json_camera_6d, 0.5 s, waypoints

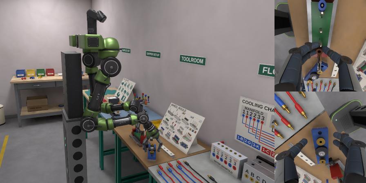R 101 393 1439, -2 97 24, -100 -4 8, 69, tips 0 -44 145, 12 42 147, -12 43 147. L 41 317 1691, -2 97 24, 92 -7 38, 9, tips 0 13 145, 12 -11 145, -12 -15 146. Base. Camera 1660, 2 -97 -24
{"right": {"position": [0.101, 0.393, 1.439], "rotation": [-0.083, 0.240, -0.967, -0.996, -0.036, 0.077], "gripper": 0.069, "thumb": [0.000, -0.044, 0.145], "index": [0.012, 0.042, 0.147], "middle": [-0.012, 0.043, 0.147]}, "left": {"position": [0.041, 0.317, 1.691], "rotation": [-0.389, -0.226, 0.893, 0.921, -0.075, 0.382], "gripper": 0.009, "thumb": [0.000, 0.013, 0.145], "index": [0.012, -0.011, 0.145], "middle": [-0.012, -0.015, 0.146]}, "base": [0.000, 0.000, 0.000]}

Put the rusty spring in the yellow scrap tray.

{"right": {"position": [0.101, 0.393, 1.440], "rotation": [-0.083, 0.240, -0.967, -0.996, -0.037, 0.076], "gripper": 0.070, "thumb": [0.000, -0.045, 0.145], "index": [0.012, 0.043, 0.147], "middle": [-0.012, 0.043, 0.147]}, "left": {"position": [0.043, 0.242, 1.673], "rotation": [-0.388, -0.227, 0.893, 0.922, -0.073, 0.381], "gripper": 0.000, "thumb": [0.000, 0.011, 0.144], "index": [0.012, -0.010, 0.145], "middle": [-0.012, -0.010, 0.145]}, "base": [0.000, 0.000, 0.000]}
